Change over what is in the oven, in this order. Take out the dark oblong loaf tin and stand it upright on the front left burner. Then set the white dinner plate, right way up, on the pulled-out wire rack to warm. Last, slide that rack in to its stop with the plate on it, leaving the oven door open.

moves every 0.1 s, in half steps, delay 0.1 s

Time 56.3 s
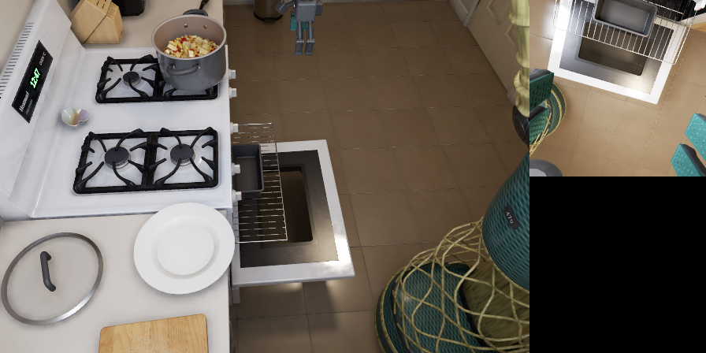C554 R529683517500600500494500600112e615573451

hold
R498510498500504500500
R496526499498508502493
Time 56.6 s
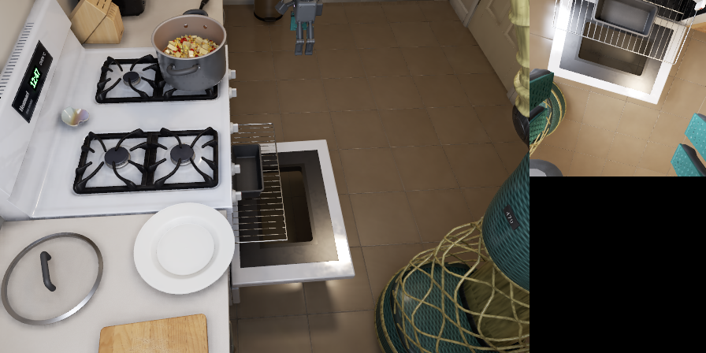C554 R529683517500600500494500600112e615573451

R492550499499516504500
R490574500497524507494
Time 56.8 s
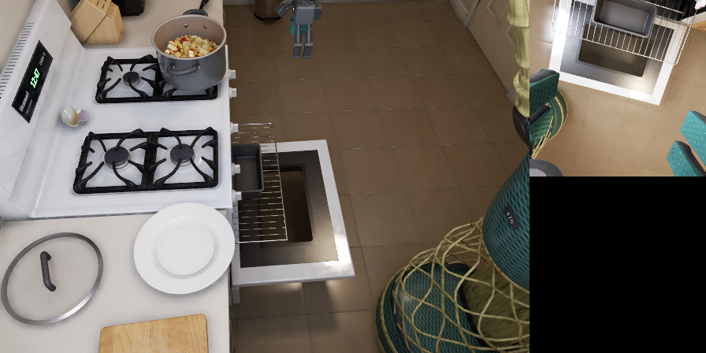C554 R528687517499600499498501600105e614573452

R487594498496532509500
R486604499496536509494e453536513
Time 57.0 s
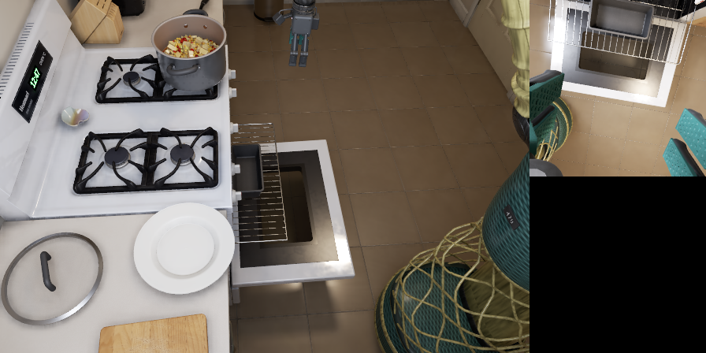C554 R527696517496600498508502600100e610576453

R484608499496536509500e450540513
R481608497496536509494
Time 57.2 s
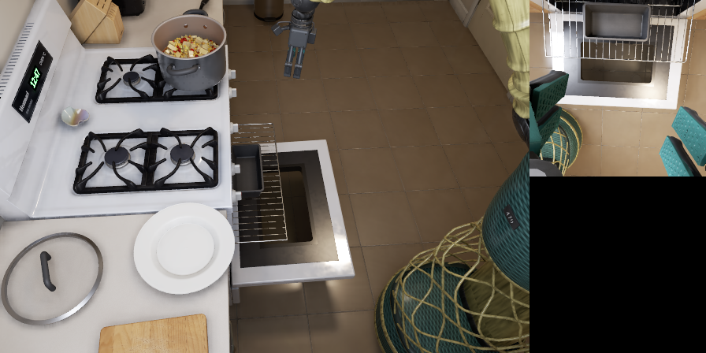C554 R525707517493600497522504597094e605579454

R483606495496536509500
R483608495496536509495
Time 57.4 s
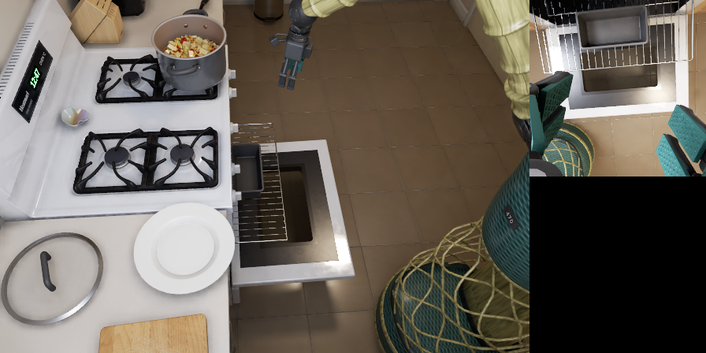C554 R523719517490599497535507594088e600584456

R481606495496536509500
R479606494496536509494e455552531
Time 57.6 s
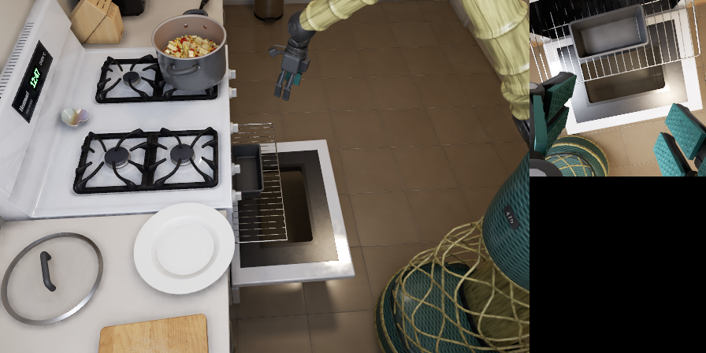C554 R521731517486599497547509588084e595589459

R480606493494536509500e457556532
R480606491494536509495
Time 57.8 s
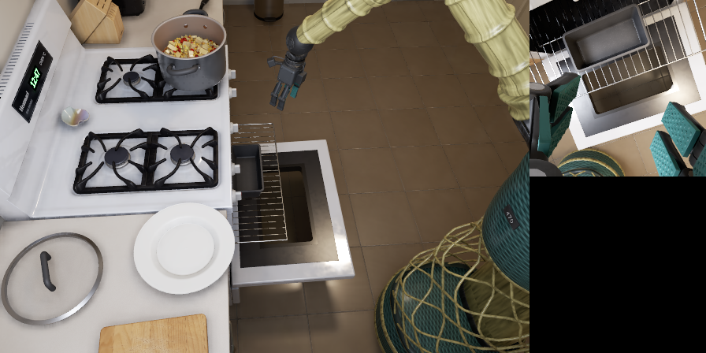C554 R519742516483599497558512581078e590595462

R482606493494536509500
R482606491493534507494
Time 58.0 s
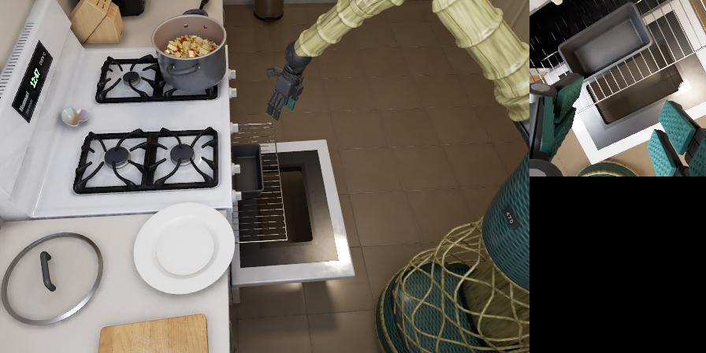C554 R517754515480598497568516572073e585602466

R482608491491536508500
R480606491491536508495
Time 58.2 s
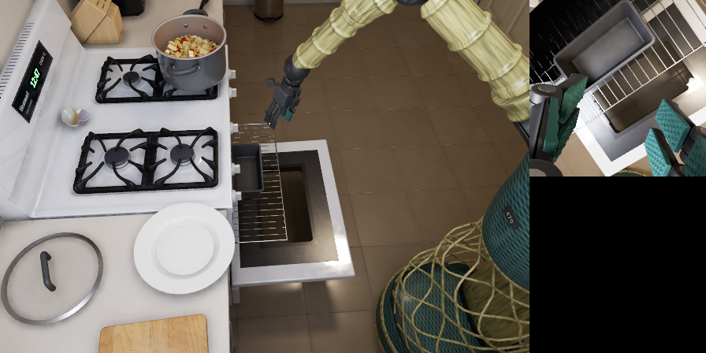C554 R515766515477597497576520562067e581609470

R482604491491536508500e473574554
R484604491491536508494e476578557
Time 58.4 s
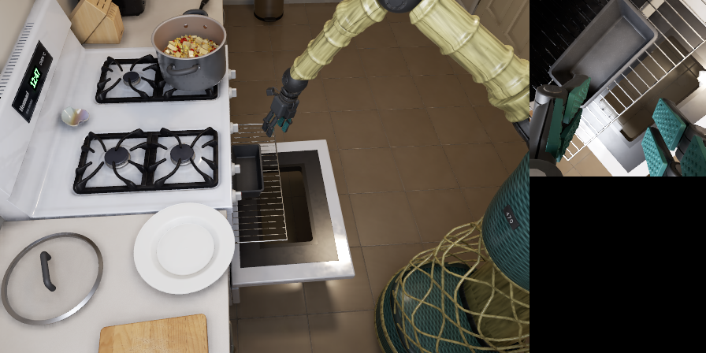C554 R513777514475597497583523550062e578616476

R484604491489536508500e483582564
R482602491489536506496e488586569
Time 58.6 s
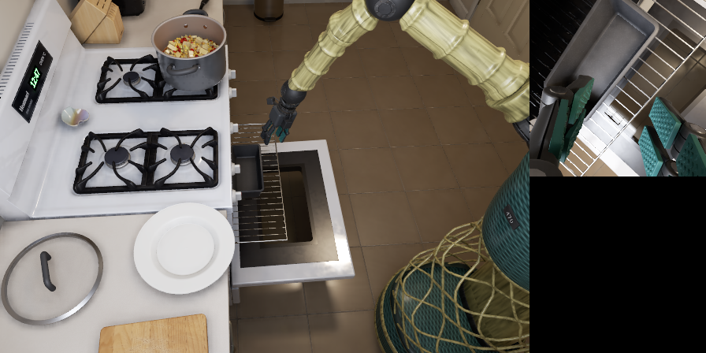C554 R511789513472596498589527538056e574625481

R484598491489534506500e494584570
R482590491491530506500
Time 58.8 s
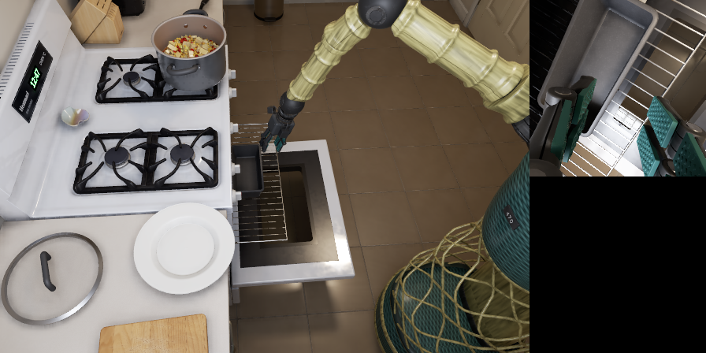C554 R509800512470595497592529525052e572634487

R486572492493524505500
R491548494495518505500
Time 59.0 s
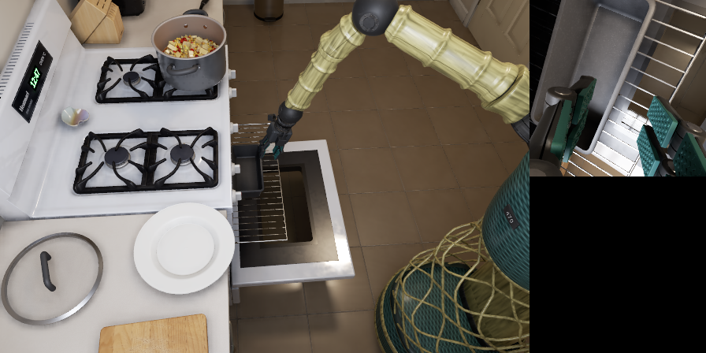C554 R508810511469595498594531514052e571643492

R496524499496510503500
R498506498498504502497
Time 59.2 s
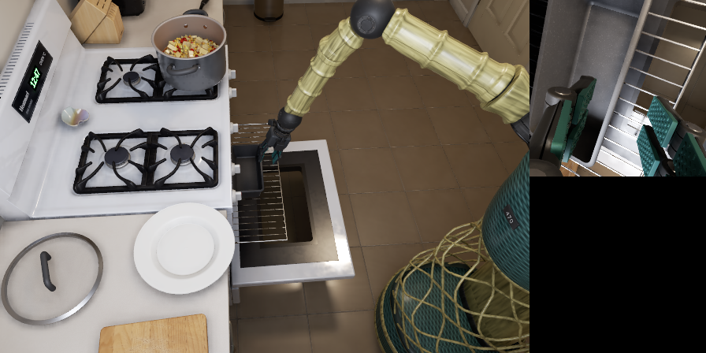C554 R507814511467595498594533507052e572649497

hold
hold
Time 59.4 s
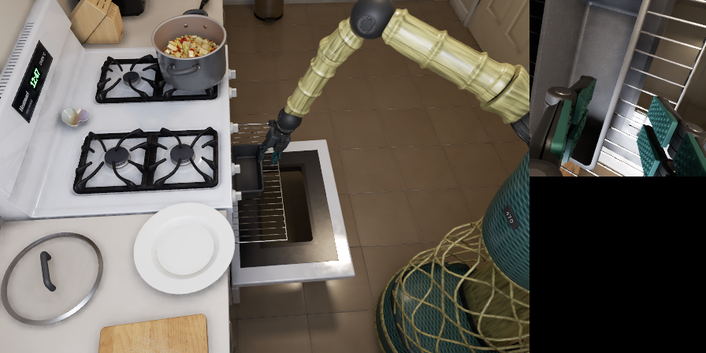C554 R507815511467594498594533506050e572650498

hold
R500500500
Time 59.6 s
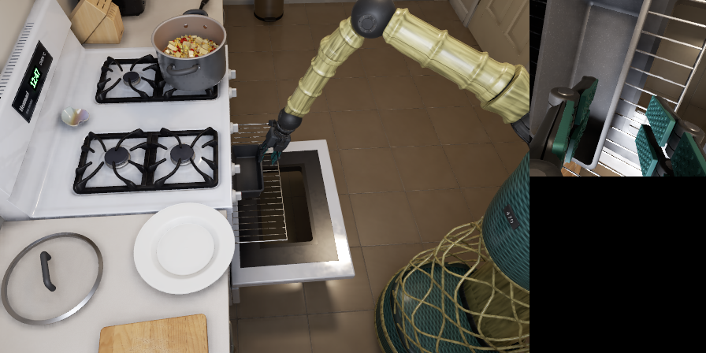C554 R507815511467594498594533507049e573650499

hold
hold
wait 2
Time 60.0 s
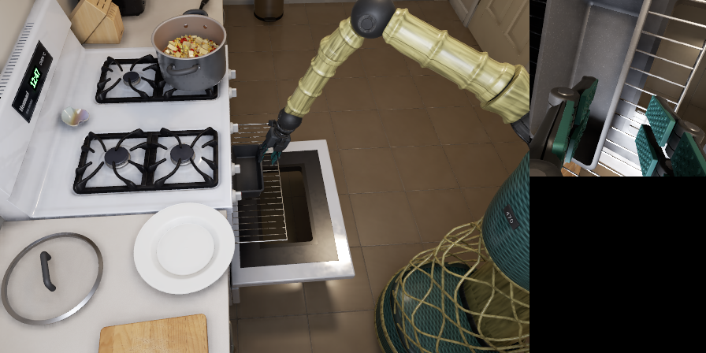C554 R507815511467594498594533507049e573650499

R496512499
R489526498500500500494
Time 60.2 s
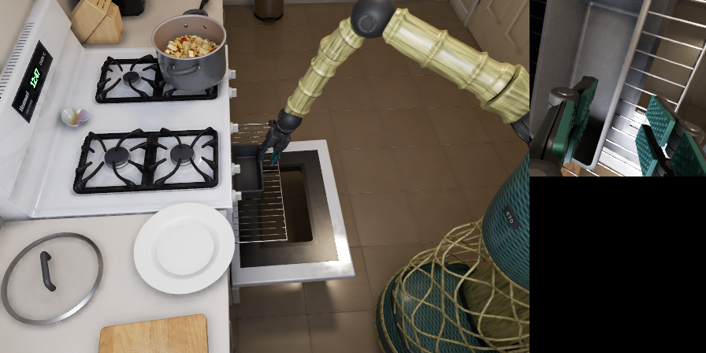C554 R507815511467594498594533507049e573650499

R484542499
R479552498500500500489
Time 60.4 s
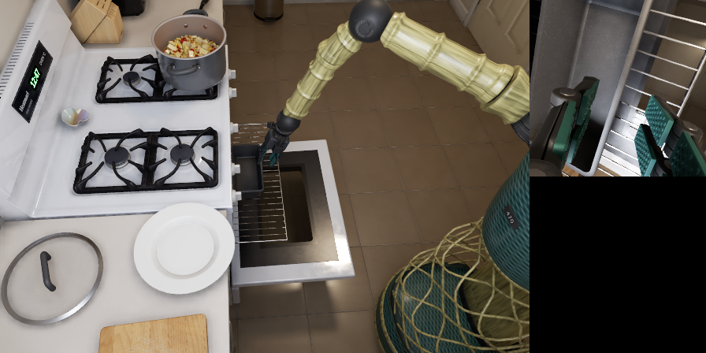C554 R505818511467594498594533507043e571653499

R479554498
R479550498500500500494
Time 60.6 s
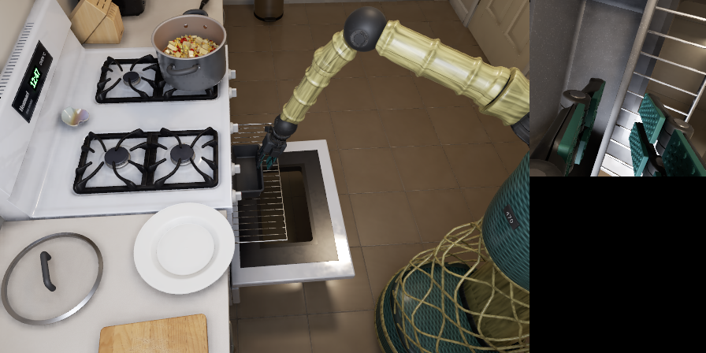C554 R503825511467594498594533507036e569659497

R484542499
R487534498
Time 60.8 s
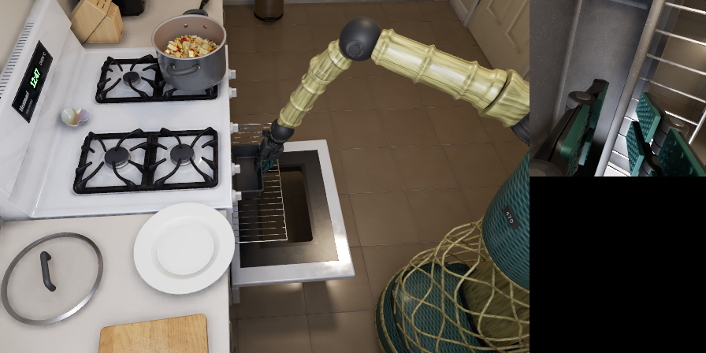C554 R501830511467595498594533507030e567665494

R491524498
R494514499
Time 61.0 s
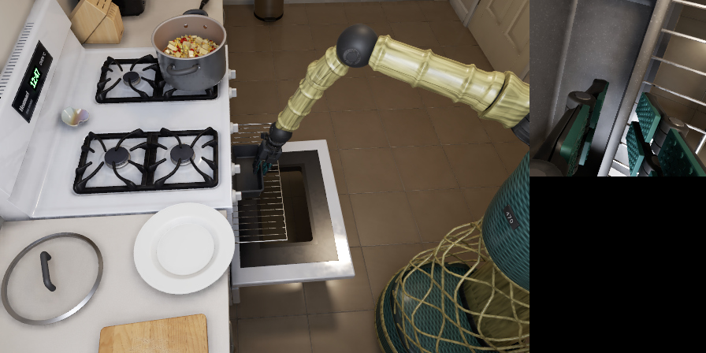C554 R500833511467594498594533507030e565669492

R498506500
R500500500500500502497
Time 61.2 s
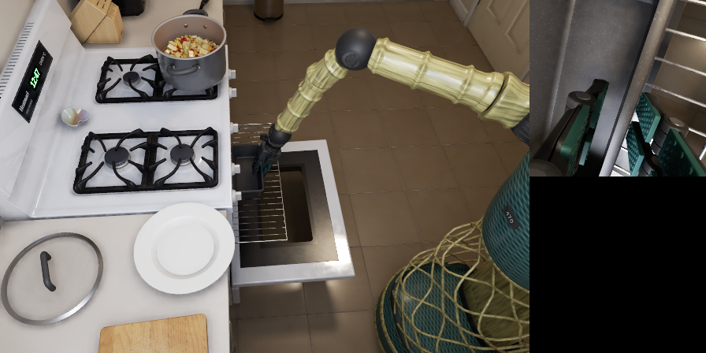C554 R499835511467594498594533507030e565671492

hold
R500498500500500500471
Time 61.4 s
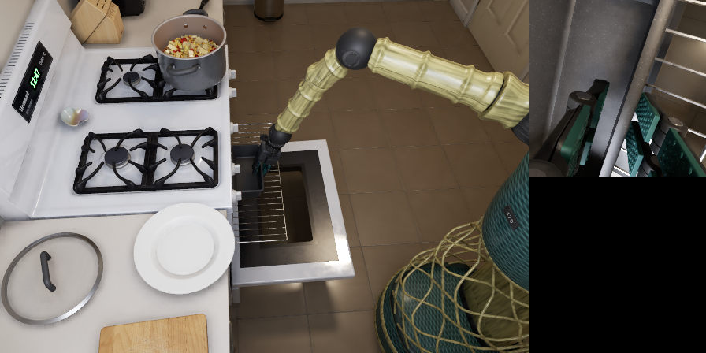C554 R499835511467594498594533507027e565672493

hold
hold
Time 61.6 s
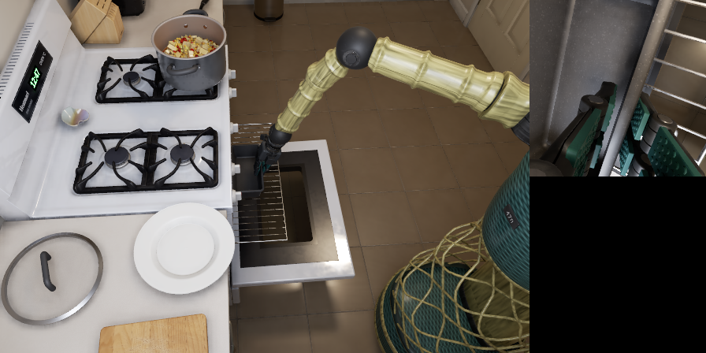C554 R499835511467594498594533507009e565672493

R500498498
R500496500
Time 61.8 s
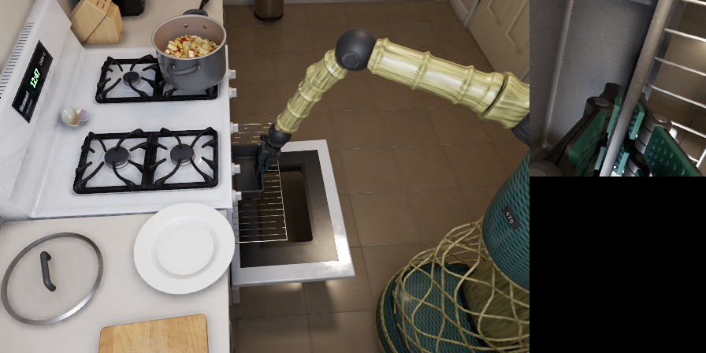C554 R499835511467594498594533507009e565672492

R502486500
R504472499
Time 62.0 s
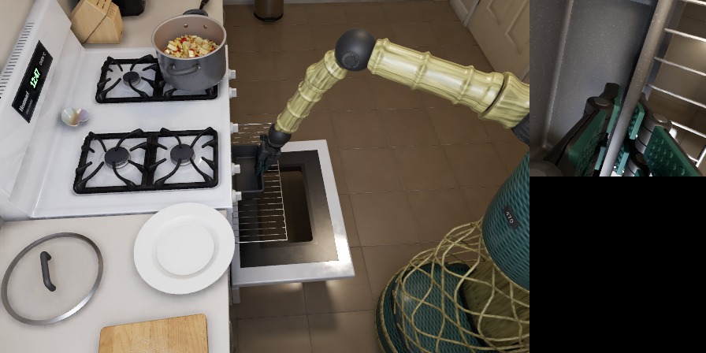C554 R499835511468595498594533507009e565672491

R514456501
R527450501
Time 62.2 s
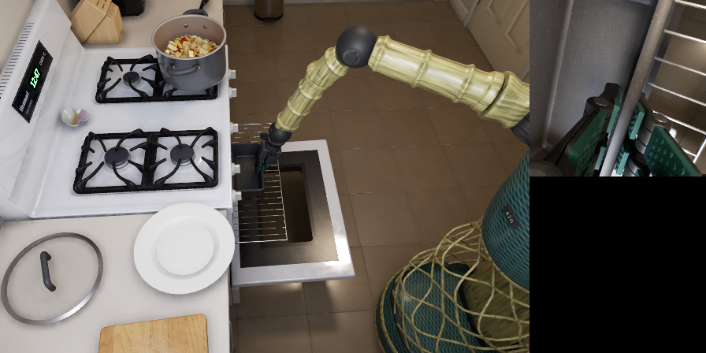C554 R500832511467595498594533507009e565669492

R527456501
R520470500
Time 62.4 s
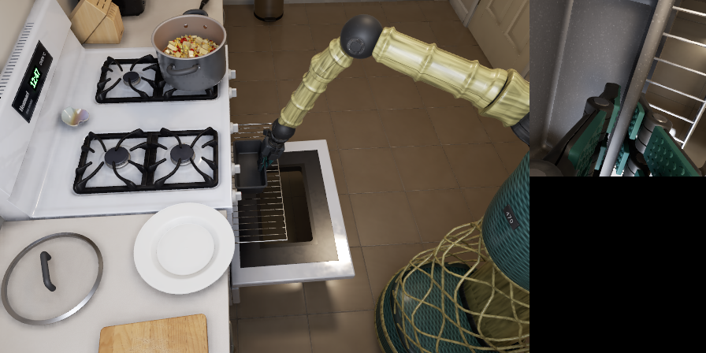C554 R503827511467594498594533507009e568664495

R512486500
hold
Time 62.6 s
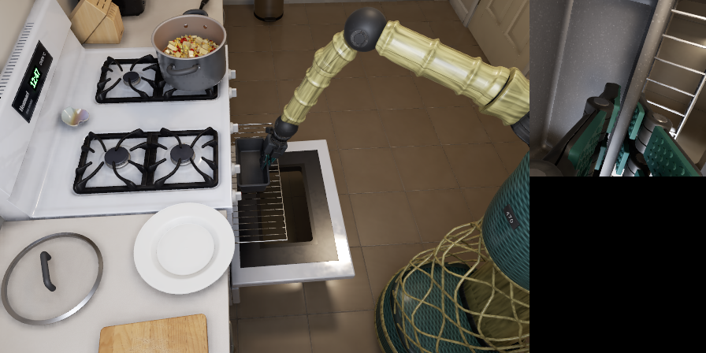C554 R505825511467594498594533507009e570660498

hold
hold
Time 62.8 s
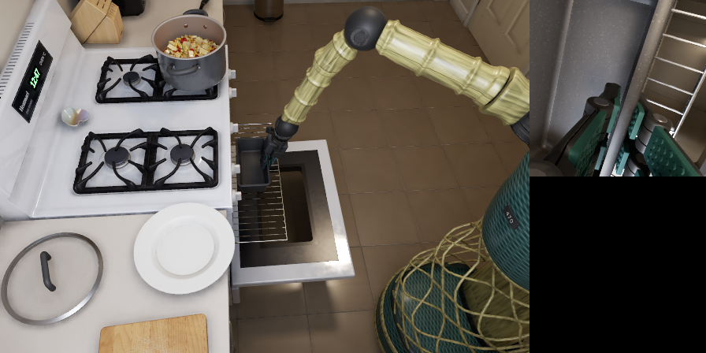C554 R505825511468595498594533507009e570660499

R500496498
hold
R500494498
R500494500499500504500
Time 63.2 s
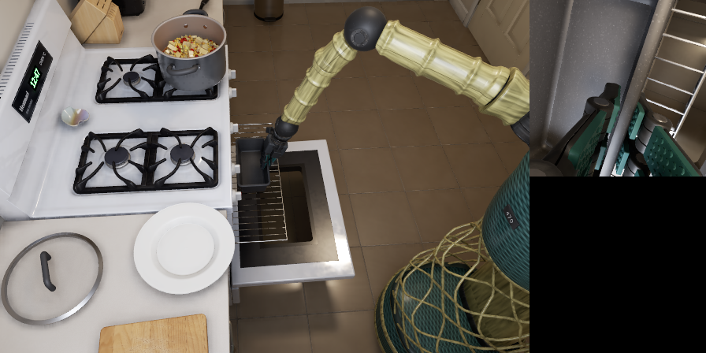C554 R505825511468595498594532507009e570660498

hold
hold
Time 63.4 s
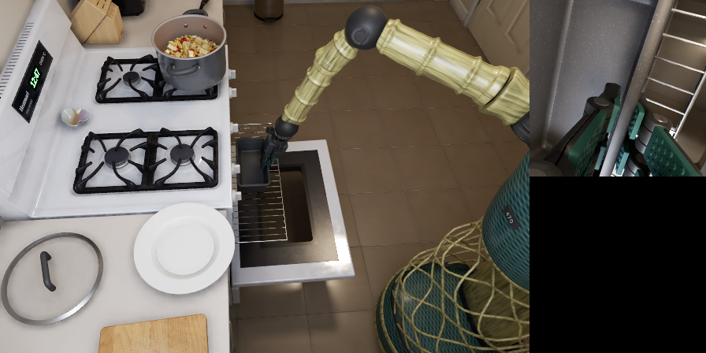C554 R505825511467594498594533506009e571660500

R500494498500500500500
R501492496
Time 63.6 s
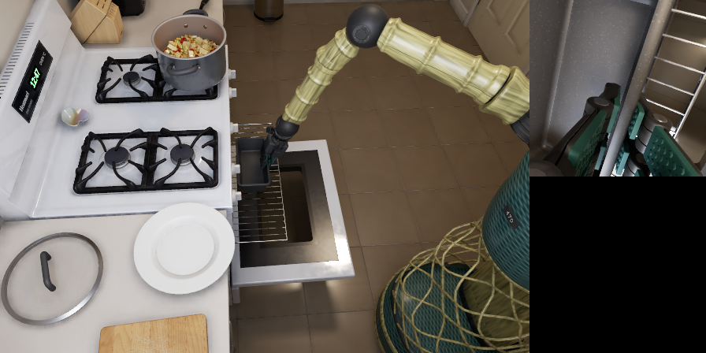C554 R505825511467594497594534506009e572660502

R505480495
R509464494
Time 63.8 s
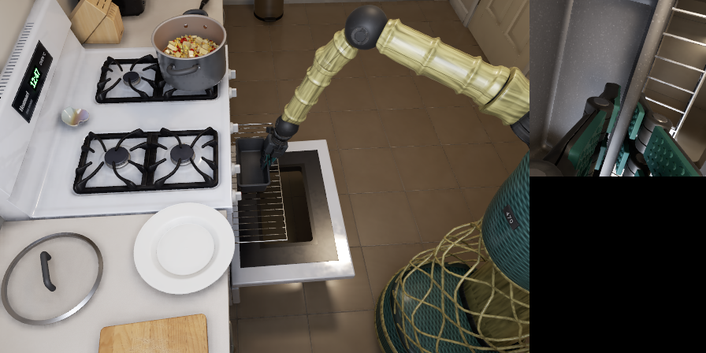C554 R505824511467594498594533507009e571659500

R514438489
R521418484500500502500
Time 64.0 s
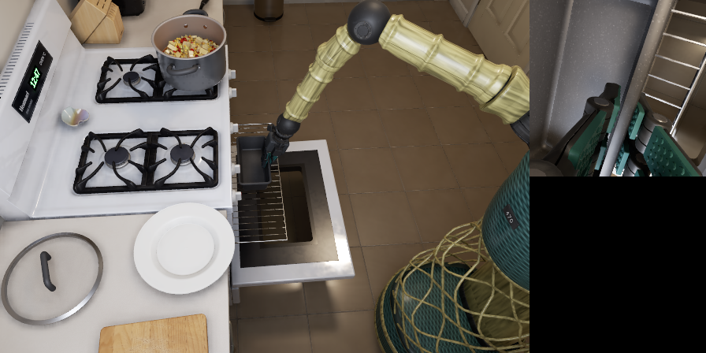C554 R507820510467594498594533506009e572656501

R525402481
R527396479
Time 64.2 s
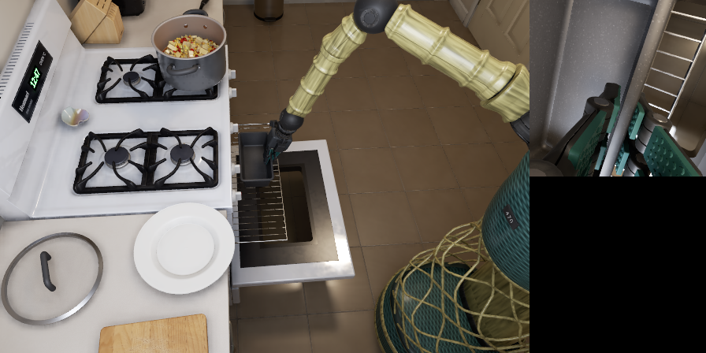C554 R509811508466594498594534506009e575648502

R524394475
R522394474e511398429
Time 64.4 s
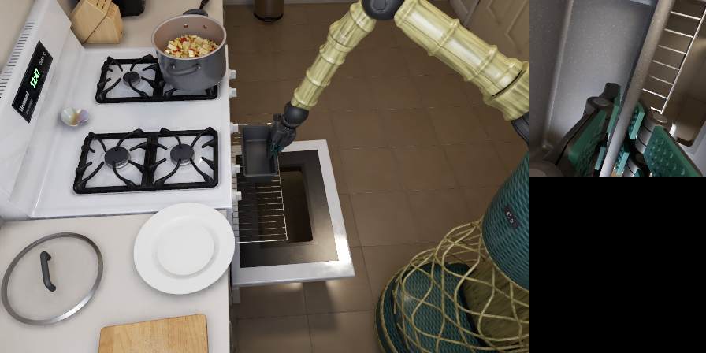C554 R512800506466594498594534506009e578638501

R517392472e508400411
R513390469e514404408
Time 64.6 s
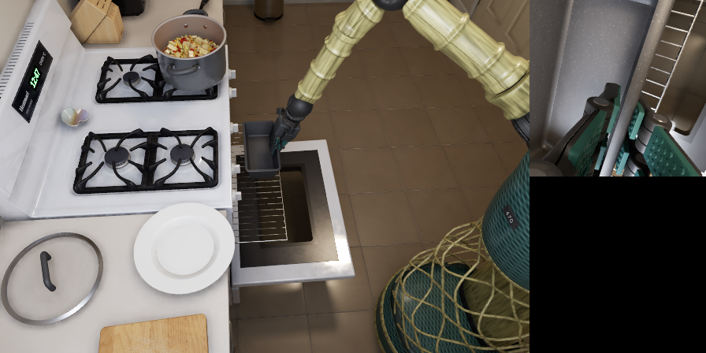C554 R514789503466594497594534506009e580627495

R510392468e515410404
R506394468e517416395
